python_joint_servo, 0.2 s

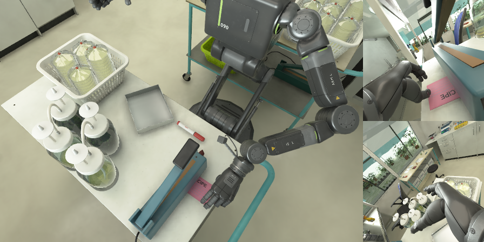R joints 106 60 -56 136 -120 110 -25, 424 -244 1290, 82 41 -39, 38 -91 -16, 96, tips 15 -12 123, 21 106 124, 4 106 125, -13 107 122, -28 104 102. L joints 40 52 -54 96 7 -36 72, 601 272 864, 47 -15 -87, -88 -7 -46, 28, tips 15 -25 124, 23 -68 125, 6 -68 125, -10 -40 66, -21 -39 60. Torso joints 301. Camera 800 324 1675, -41 -33 -85, -62 78 -1
right.servo_j([1.847, 1.046, -0.974, 2.372, -2.101, 1.914, -0.445])
right.gripper.move(0.096)
right.move_thumb(0.015, -0.012, 0.123)
right.move_index(0.021, 0.106, 0.124)
right.move_middle(0.004, 0.106, 0.125)
right.move_ring(-0.013, 0.107, 0.122)
right.move_little(-0.028, 0.104, 0.102)
left.servo_j([0.701, 0.902, -0.941, 1.678, 0.124, -0.622, 1.250])
left.gripper.move(0.028)
left.move_thumb(0.015, -0.025, 0.124)
left.move_index(0.023, -0.068, 0.125)
left.move_middle(0.006, -0.068, 0.125)
left.move_ring(-0.010, -0.040, 0.066)
left.move_little(-0.021, -0.039, 0.060)
torso.move(0.301)

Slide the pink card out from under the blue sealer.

left.servo_j([0.716, 0.875, -0.940, 1.710, 0.123, -0.682, 1.242])
left.gripper.move(0.029)
left.move_thumb(0.014, -0.024, 0.125)
left.move_index(0.024, -0.069, 0.126)
left.move_middle(0.006, -0.069, 0.125)
left.move_ring(-0.010, -0.040, 0.065)
